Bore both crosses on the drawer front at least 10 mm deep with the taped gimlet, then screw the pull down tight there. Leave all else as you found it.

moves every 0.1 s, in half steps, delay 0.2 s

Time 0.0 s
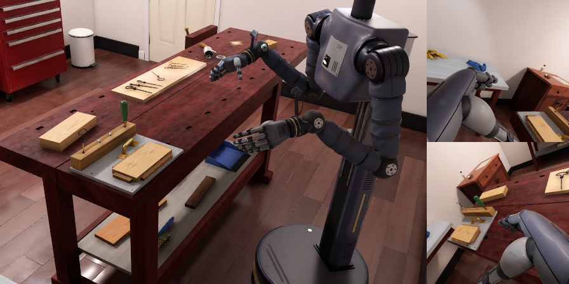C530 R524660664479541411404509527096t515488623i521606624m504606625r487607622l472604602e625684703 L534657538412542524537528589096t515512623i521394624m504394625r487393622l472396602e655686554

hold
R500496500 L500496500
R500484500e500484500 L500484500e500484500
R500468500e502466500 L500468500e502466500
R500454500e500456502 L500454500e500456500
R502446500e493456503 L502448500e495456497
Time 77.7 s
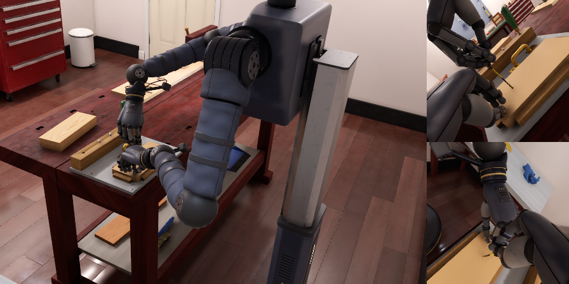C530 R450683561507600501478502402000t512545622i521546624m505552625r488546621l473549609e510615628 L449702549474592528563538432001t514461624i521445626m504445625r488444622l472442609e501653443

R488498491504576501500r501496498e525528506
R485498492504578501500e520536494
R483498494506582499500e512540482
R481498495508590500500 Lt501517504
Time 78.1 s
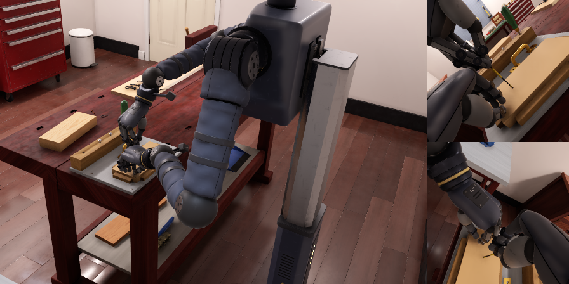C530 R449683558507600500429505430000t512545622i521545624m505552625r488546621l473549609e515617633 L449702549474592528563538432001t514461624i521445626m504445625r488444622l472442609e501653443

R476496497508600500500
R475498502508606502500
R474498506510608500500e474542418
R475496511511610498500i498481489e466530408
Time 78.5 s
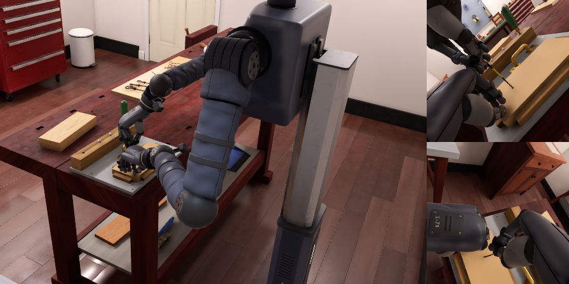C530 R447684556508600498401507490000t512545622i521545624m505552625r488546621l473549609e517627626 L449702548474592528563538432000t515460624i521445626m504445625r488444622l472442609e501653443

R478496513510600500500t506526486i498487493m500491495r500498499e467522412
R487496511508558500500t502508497i499496498m500497499r500499500 Lt500519503
R494494509504514499500t500499500i500501500m500501500r500501500l500501500
R498490510502494499500t500498500i500502500m500502500r500503500l500503500 Lt499519503
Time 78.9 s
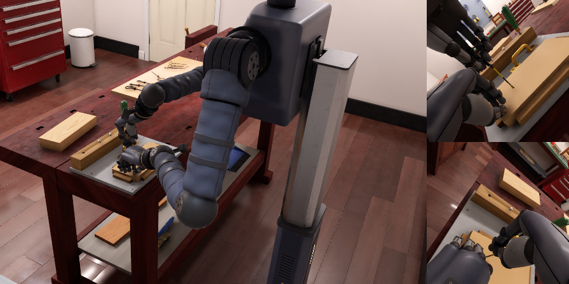C530 R443684557506600499419506558000t511545622i521544623m506552626r488545620l473549609e512635608 L449702548474592528563539432000t516460624i521445626m504445625r488444622l472442609e501653443

R501484506500484498500t500498499i500504500m500504499r500505500l500504500
R501472502500472498500t501498499i500506500m500505499l500505500
R502460499499460498500t503488500i501518501m500513500r500519500l499517500
R502452499499454498500t504477500i500525500m499518500r500523499l500520501
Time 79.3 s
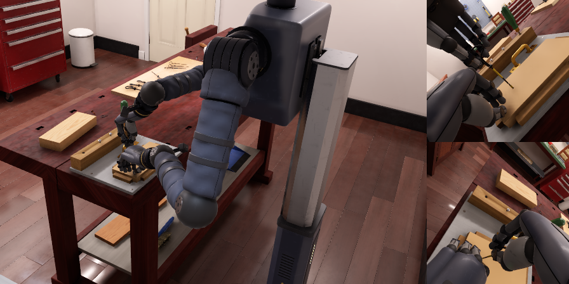C530 R443681557506600499415506552000t511538623i521550624m506555625r487551622l473552609e511634608 L449702549474592528563538432001t515461624i521445626m504445625r488444622l472442609e501653443

R504456499496446499500t503491502i500513501m499504501r501511500l500507500
R510474500496420501500t502496501i500506500m499503500r501505500l501506500e519462570
R516492502494398501500t501503501i500498500r500499500e527454580
R517500506494396501500e524452571
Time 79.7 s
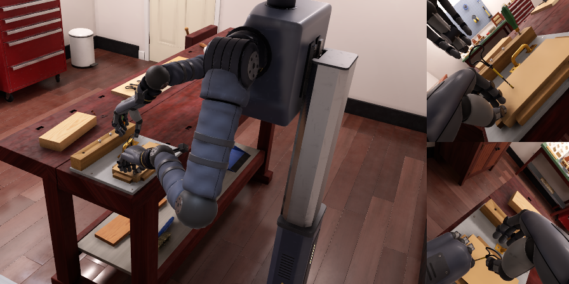C530 R444672557506600500401506516031t514523624i521570625m505568626r488570621l472567610e512629617 L449702549474592528563538432001t515461624i521445626m504445625r488444622l472442609e501653443

R515502508493400503500e511444558 Lt499518503
R511502507493408503500e499444541
R506502510496416501500e493458521
R506502512496420501500
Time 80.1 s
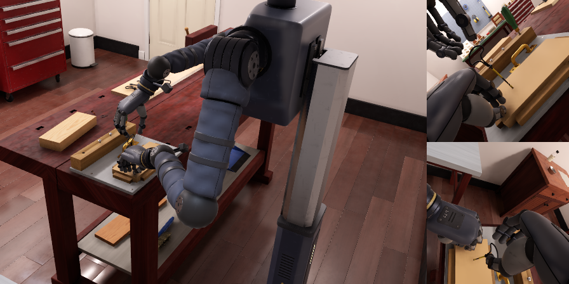C530 R448671558504600501418504443029t515524624i521569625m504569625r487570621l473571610e516618632 L449702549474592528563538432001t514461624i521445626m504445625r488444622l472442609e501653443

R504502511496420501500
R504502511498418501500 Lt500518503
R502502511498414501500
R499502514498402501500
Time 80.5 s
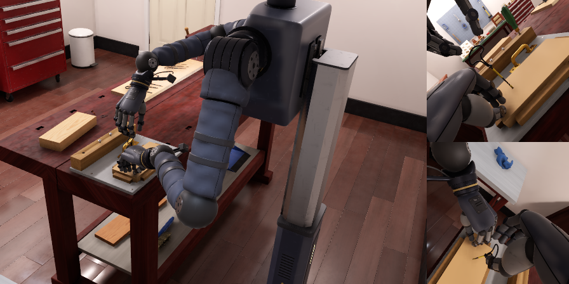C530 R449671560503600500464501407029t515524625i521569625m504569625r487570621l473571610e514612634 L449702549474592528563538432001t515461624i521445626m504445625r488444622l472442609e501653443

R496502516498390501500
R492500515499382504500
R491500514500384502500e428464405
R492500508500420500500e452464431
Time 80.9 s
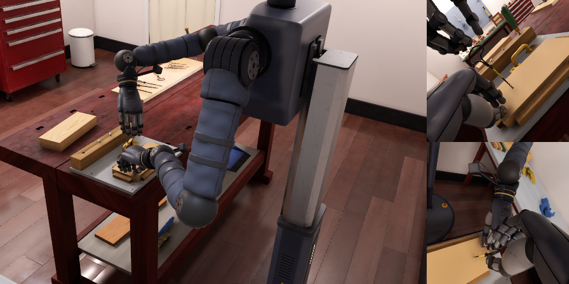C530 R449672563501600500538499407029t515524625i521569625m504569625r487570621l473571610e505612624 L449702549474592528563538432001t515461624i521445626m504445625r488444622l472442609e501653443

R495500505502466500500
hold
Lt499518504
R500500502
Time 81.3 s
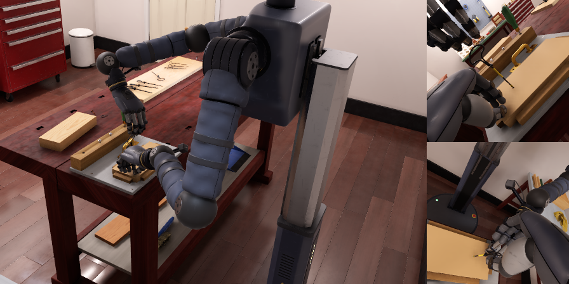C530 R448671565500600500576500435029t515524625i521569625m504569625r487570621l473571610e495607610 L449702548474592528563538432001t516461623i521445626m504445625r488444622l472442609e501653443

hold
R495506497500494498500
R491518496502476492500
R488528491503462486500
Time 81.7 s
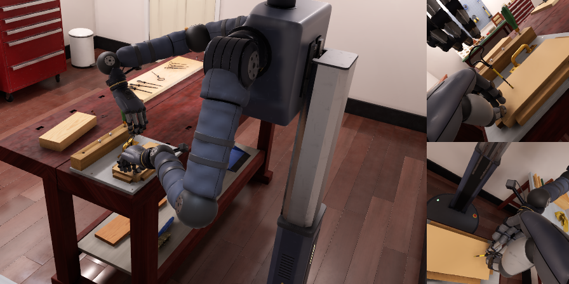C530 R448671565500600500576500435029t515524625i521569625m504569625r487570621l473571610e495607610 L449702549474592528563538432001t515461624i521445626m504445625r488444622l472442609e501653443

R490532489503466488500t500505500i500494500m500495500r500493500l499496500
R497536493501482494500i500491501r500490500
R502534500t500505500i500496500m500495500r500495500l500495500
R501524504t500505500i500495500m500495500r500495500l500494500
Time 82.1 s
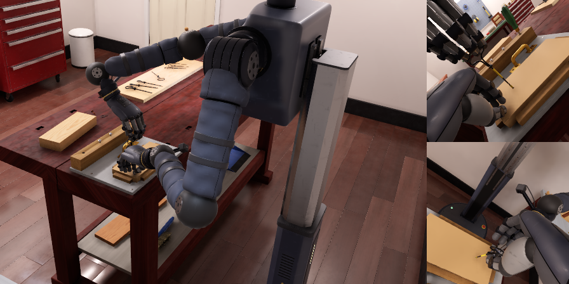C530 R446677563507600502588494453024t515527625i521566625m504566625r487566622l472569610e490608592 L449702548474592528563538432001t515460624i521445626m504445625r488444622l472442609e501653443

R499512504t500504500i500494500m500495500r500495500l500494500
R498504500502502500500t500505500i500495500m500495500l500494499
R498502500502504500500t500505500i500494500m500495500r500495500l500494499
R498502500500504500500t500505500i500494500m500495500r500495500l500494500
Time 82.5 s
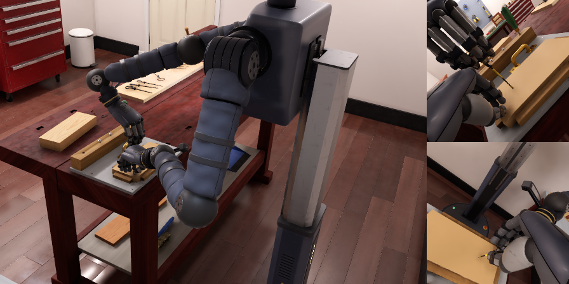C530 R447681564507600502589494454012t515532625i521558626m504560625r487559622l472562610e490610586 L449702549474592528563538432001t514461624i521445626m504445625r488444622l472442609e501653443

R500502502500504500500t500505500i500494500m500495500r500495500
R500502500500506500500t500505500m500495500r500496500l500495500
R500506500502522500500t500505500m500495500r500499500
R502508499505558503500t500504499i500496499m500499499r501498499l500494500
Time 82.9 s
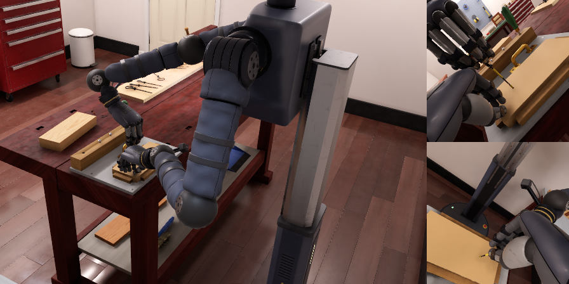C530 R447682564507600503587495451000t515538625i521552626m504554626r487554622l472556609e490610588 L449702549474592528563538432001t515461624i521445626m504445625r488444622l472442609e501653443

R505506497505588503500t501516493i499489496m500496497r501497499e544518629 Lt499519503
R507502496505604503500t504531483i498481491m500491494r501495498
R506500493505610503500t507540474i497477487m501487493r501493497 Lt499519502
R502498490505608505500t508538476e566512604
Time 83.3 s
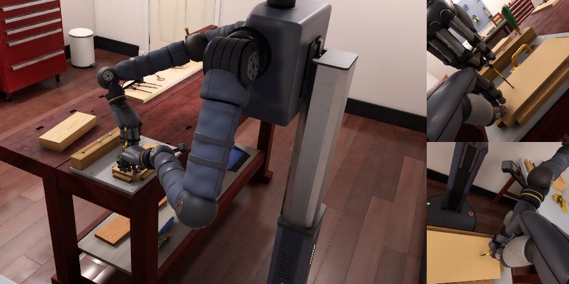C530 R448683563507600504556499417000t514541624i521549625m504554626r487553622l472550609e495613604 L449702549474592528563538432001t515461624i521445626m504445625r488444622l472442609e501653443

R500498490505602505500e558498585
R498496489503592505500t509533479i498482490e543490563
R496496489503580503500
R496496491503574503500e522496528
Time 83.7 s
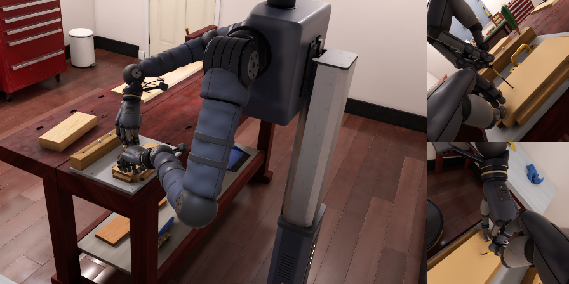C530 R449684561507600503482504402000t511547621i521544623m507555626r488551621l472549609e508615625 L449702549474592528563538432002t515461623i521445626m504445625r488444622l472442609e501653443

R496496493503574503500e519504517 Lt500517504
R494496492503574503500
R493498494503574503500
R491498496505582503500
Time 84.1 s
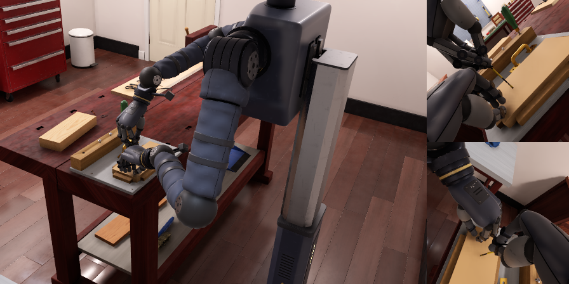C530 R448684559506600502433506426000t511547621i521544623m507555626r488551621l472549609e513614632 L449702549474592528563538432002t515462623i521445626m504445625r488444622l472442609e501653443

R489496495505594503500 Lt500516504
R486496497507604504500
R485496501507610504500
R485496503507614504500e475546414
